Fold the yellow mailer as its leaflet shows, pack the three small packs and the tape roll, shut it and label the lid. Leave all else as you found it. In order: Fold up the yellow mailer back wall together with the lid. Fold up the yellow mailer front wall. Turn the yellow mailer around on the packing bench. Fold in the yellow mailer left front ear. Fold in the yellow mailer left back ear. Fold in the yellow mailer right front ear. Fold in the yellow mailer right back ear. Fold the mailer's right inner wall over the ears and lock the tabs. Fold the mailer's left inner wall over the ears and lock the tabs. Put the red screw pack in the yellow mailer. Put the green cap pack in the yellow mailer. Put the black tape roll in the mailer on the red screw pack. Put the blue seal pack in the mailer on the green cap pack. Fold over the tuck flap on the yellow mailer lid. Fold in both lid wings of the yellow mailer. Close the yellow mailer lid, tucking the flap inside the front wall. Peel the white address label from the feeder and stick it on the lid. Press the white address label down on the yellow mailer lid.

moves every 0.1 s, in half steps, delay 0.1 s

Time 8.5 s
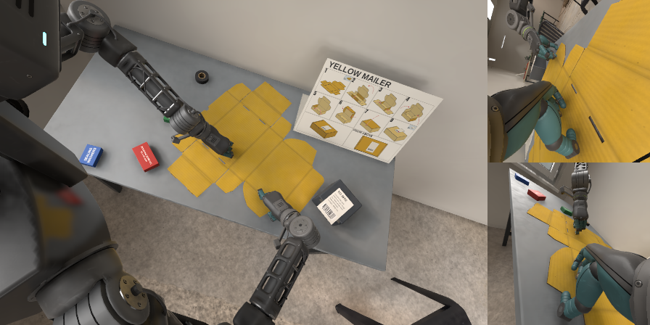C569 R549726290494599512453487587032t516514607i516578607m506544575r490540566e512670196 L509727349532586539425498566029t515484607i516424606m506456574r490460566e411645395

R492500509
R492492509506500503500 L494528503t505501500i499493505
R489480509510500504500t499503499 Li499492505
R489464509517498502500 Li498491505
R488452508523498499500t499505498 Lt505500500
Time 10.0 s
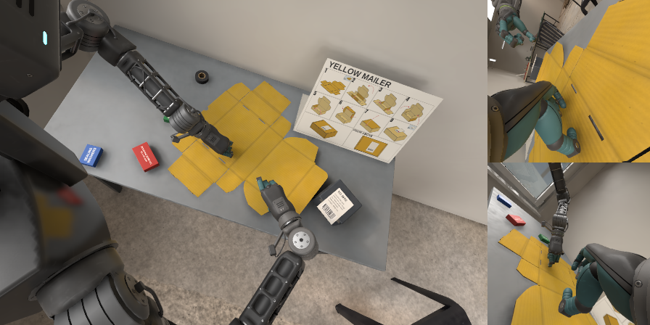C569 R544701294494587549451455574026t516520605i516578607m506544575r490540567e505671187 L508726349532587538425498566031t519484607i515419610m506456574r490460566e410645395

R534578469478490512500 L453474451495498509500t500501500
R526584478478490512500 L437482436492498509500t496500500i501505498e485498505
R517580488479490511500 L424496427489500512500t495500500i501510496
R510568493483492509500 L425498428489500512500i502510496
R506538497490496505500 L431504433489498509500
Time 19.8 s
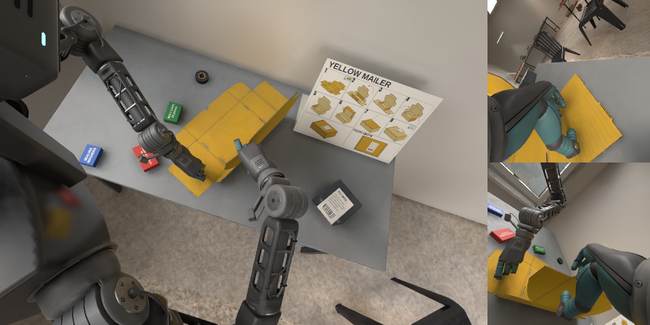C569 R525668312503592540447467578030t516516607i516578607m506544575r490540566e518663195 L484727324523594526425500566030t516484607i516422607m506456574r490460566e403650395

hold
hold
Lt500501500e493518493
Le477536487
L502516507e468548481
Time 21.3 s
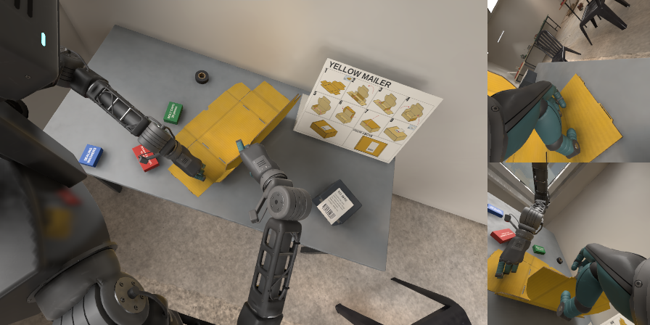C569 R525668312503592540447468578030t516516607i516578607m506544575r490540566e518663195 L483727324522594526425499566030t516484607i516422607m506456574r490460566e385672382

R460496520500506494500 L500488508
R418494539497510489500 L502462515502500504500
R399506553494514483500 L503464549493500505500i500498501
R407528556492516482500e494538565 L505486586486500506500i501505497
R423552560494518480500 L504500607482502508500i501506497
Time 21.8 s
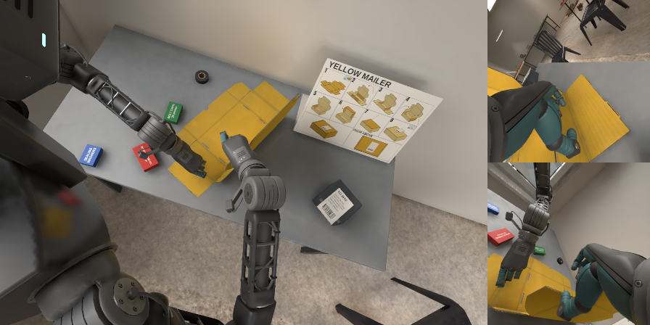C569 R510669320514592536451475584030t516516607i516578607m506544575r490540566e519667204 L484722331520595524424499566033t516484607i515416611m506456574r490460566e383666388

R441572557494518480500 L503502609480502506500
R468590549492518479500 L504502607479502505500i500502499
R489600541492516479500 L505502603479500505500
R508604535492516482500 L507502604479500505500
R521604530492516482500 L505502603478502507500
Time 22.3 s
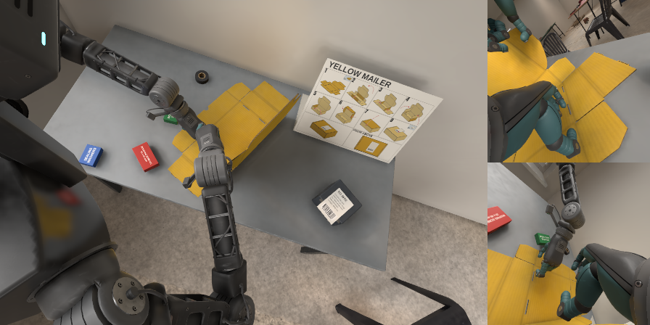C569 R500690333535590525462489592030t516516607i516578607m506544575r490540566e510679217 L484722358515599506425507566030t516484607i516422608m506456574r490460566e378653396

R533604523491516483500 L504502605478502507500
R542600517492514485500 L504502596480502504500
R553596511492514485500 L504500561487500502500
R555588505492512485500 L501500520494500500500
R538554500495508490500
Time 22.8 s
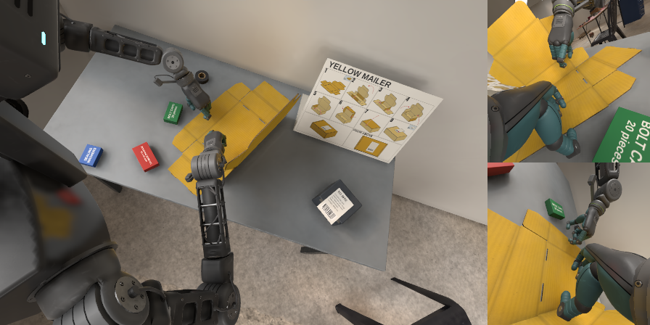C569 R511716337550586513474501597030t516516607i516578607m506544575r490540566e504684220 L485722380511599491425514565030t516484607i516422608m506456574r490460566e379653396

R513520498
hold
R500500500
hold
hold
L501502499
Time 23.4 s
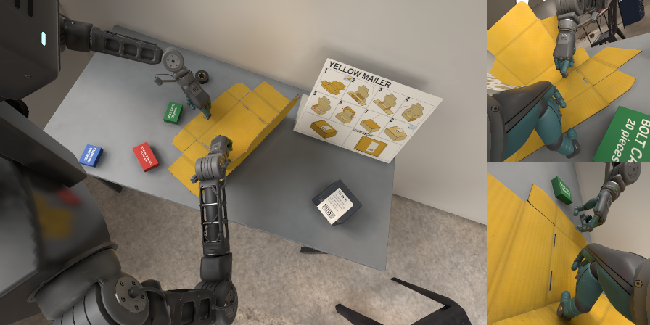C569 R515721337552585511476503597030t516516607i516578607m506544575r490540566e504684220 L485722379511599491425514565030t516484607i516422608m506456574r490460566e379653396

hold
L500502500
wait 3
R499516501 L501510499
R500532503 L503520497
R500542503 L503524497
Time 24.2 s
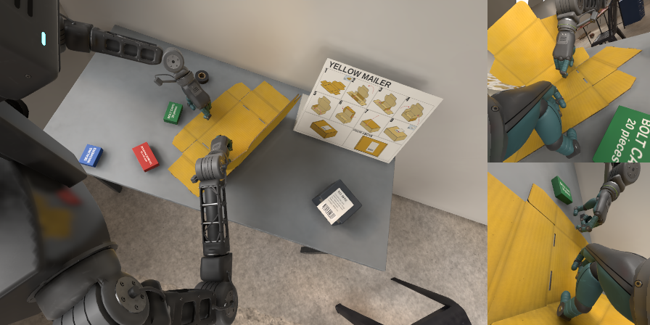C569 R515723337552585510476503597030t516516607i516578607m506544575r490540566e503684220 L485724379511599491425514565030t516484607i516422608m506456574r490460566e379654396

R501538501 L504522498
R501524501 L503514500
R500522497
Rt501500500 Lt499500500
Ri500502502
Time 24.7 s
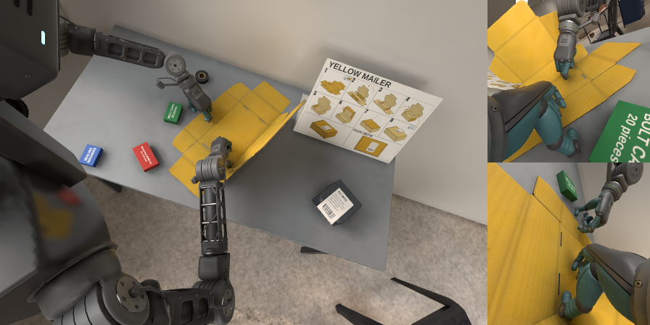C569 R515726338553584511476502597029t515516607i516576606m506544575r490540566e502685220 L486727379511599491425514565030t517484607i516422608m506456574r490460566e380655395

Rt502500500i499503503 L500506497
R500526494 L504506493t498500500
R500530494t503500500 L512506487
Ri499504503 L516506482
Ri499504504 L516504482
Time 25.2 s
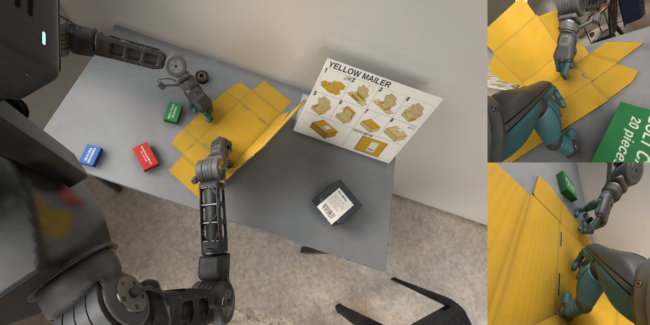C569 R515726338552584512476501597029t514516607i516576606m506544575r490540566e502685220 L488727378511599491425514565029t515484607i516422608m506456574r490460566e382656395

Rt504499500i499505504 L508504488
hold
R500530494i499506505 L501494493493500493500
Rt505499501 L501480493488500486500
R500530494i498507505 L501468493479500478500t501499500
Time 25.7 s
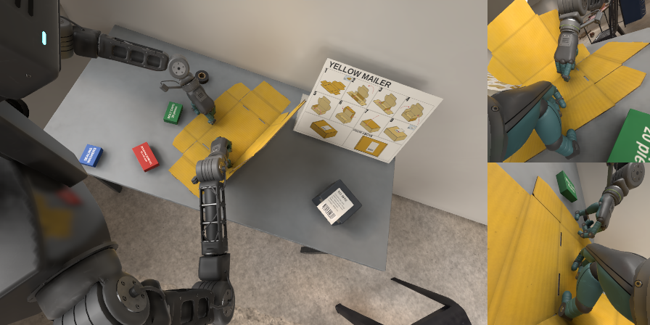C569 R515726338552584512476501597028t514516607i516576606m506544575r490540566e502685220 L489726376513599489425517564031t515485608i516422608m506456574r490460566e382657394

Ri498508505 L505460491476500473500t501498499
Rt506499501 L512456484475500471500
Ri499509505 L522452477476502473500t501496498
Rt506499500i498510504 L538454459484502482500t501494498
Ri498511504 L556464440493502493500t502493497e537504499
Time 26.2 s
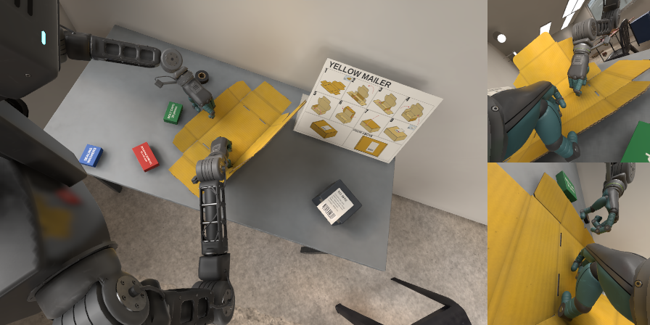C569 R515726339552584512476501597029t515516607i516575607m506544575r490540566e502685220 L492715375534590472432544559034t515488608i516422608m506456574r490460566e377661391

Ri498512504 L572482419500502503500
Ri498512504 L576506409505502510500t504494498
Rt506501500i498512504 L567536412506502511500
Ri498512504 L547554434505502510500t503505502
Rt506499500 L521534465502500504500t502506502
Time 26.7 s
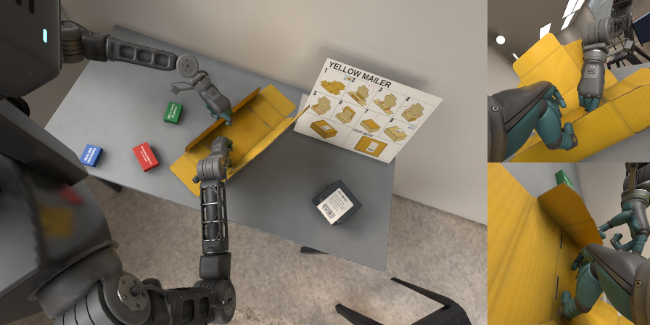C569 R516726339552584513475501597029t515517607i516579607m506544575r490540566e502685220 L509713360529593476430537561025t516479605i516422608m506456574r490460566e394661391

Lt502505501
L497504494t501505501
Rt506498500
Ri499509504
Rt507497500i499508504 Lt500502500
Lt499502500
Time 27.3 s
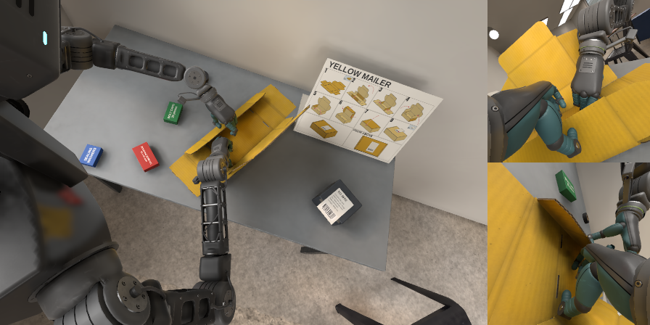C569 R516726339552584513475500597029t516518606i516579607m506544575r490540566e502685220 L511715358528593477430536561030t517484607i516422608m506456574r490460566e395661390

Rt507496501
Ri499508505 Lt499501500
hold
Lt499500500
Rt507497500
Ri499509504
hold
hold
Lt499499499
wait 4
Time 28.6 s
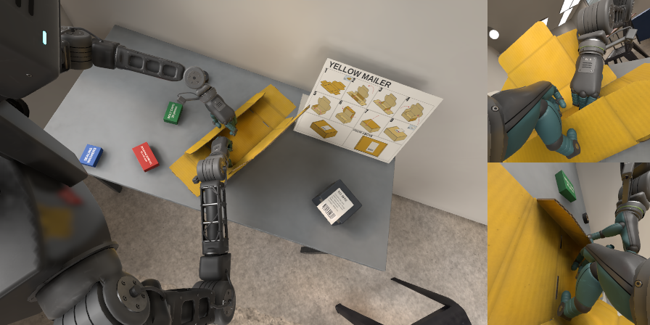C569 R516726339552584513475501597029t516516607i516578608m506544575r490540566e502685220 L511715358528593477429536561030t516484607i516422608m506456574r490460566e395661390

Ri499510503
Lt499499500
hold
Rt506496500
Li501505500
L493502502503502506500
L489502509507502510500i501505500
L485502513509502511500t500501500i500505500
L483504512509504511500i500505500
L485504513509504511500i500505500
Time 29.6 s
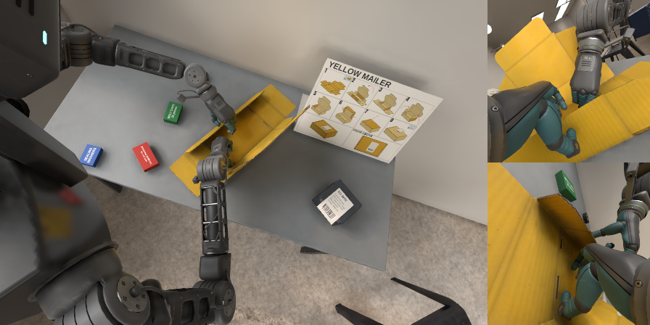C569 R516726339552584513475501597030t516516607i516578608m506544575r490540566e502685220 L509715360522596481428528564026t516484607i517429608m506456574r490460566e396658392

Rt505496500 L485504513510502510500i501505500e505478513
L485504513510502510500i501505500
L484502515509502511500i501505500
L484502515509502511500i500505500
L484502515509502511500i500505500
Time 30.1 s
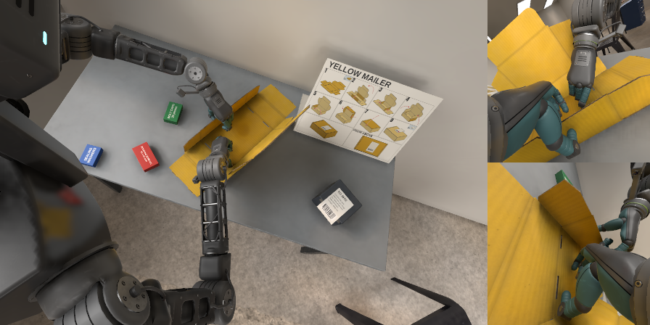C569 R516726339552584513476501597030t516516607i516578607m506544575r490540566e502685220 L505716365512599489428516567023t516485607i518437608m506456574r490460566e397653395

L485502513510502512500i501505500
Rt505495500i499509503 L485504513510502512500i501505500
L484504515512502511500i501505500
L485504513510502510500i500505500
L488502508i500505500
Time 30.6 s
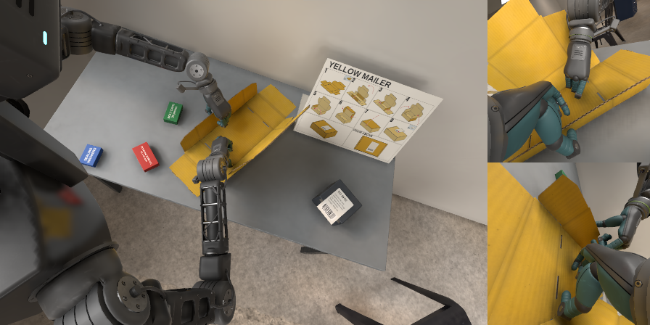C569 R516726339552584513476501597030t516516607i516578607m506544575r490540566e502685220 L501716369502600499428503569019t516485607i519444608m506456574r490460566e398650396

Lt500496499i500503498
Lt501488497i502508494m500500498r500500498
Lt501495500i500502500m500500501r500501500
Lt501496500m500500501r500500501
Rt505495501 Lt500498500i499499501m500500501r500500501
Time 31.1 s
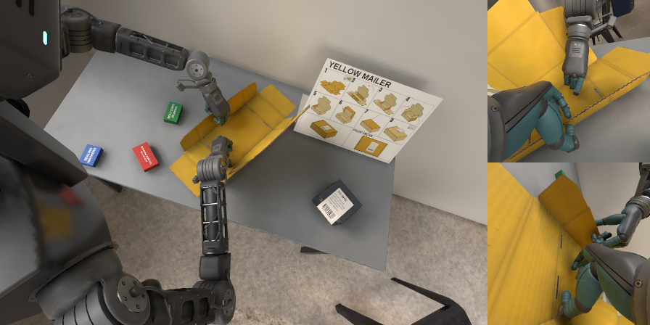C569 R516726339552584513476501597030t516516607i516578607m506544575r490540566e502685220 L501716370501600500428501570008t517477606i520451606m506456574r490460565e398650396

L494502497t501488497i502509494m500500498r500499498
L493502496t502480492i504516487m500500497r500500497
Lt503478490i504517486m500500497r500500497
L494502495t502482491i503515488m500500497r500500497
L493504496t503479488i505519485m500500497r500500497
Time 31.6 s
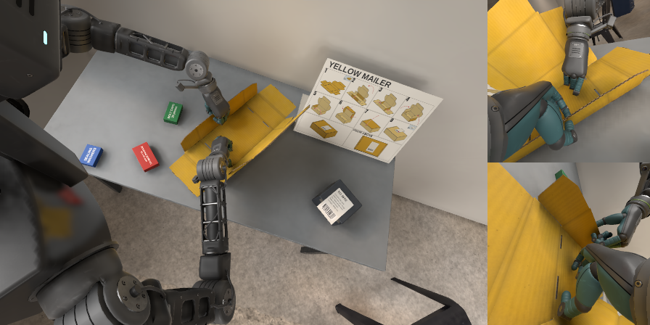C569 R516726339552584512476501597030t515516607i516578607m506544575r490540566e502685220 L501716370501600500428501570000t517468606i520453605m506456571r490460563e398650396

L491506498500500503500m500500497r500500497
Lm500500497r500499497
R495530490i499508503
R495508490t504494500 L491500498i505520482m500500497r500499497
R495480487 L493490496
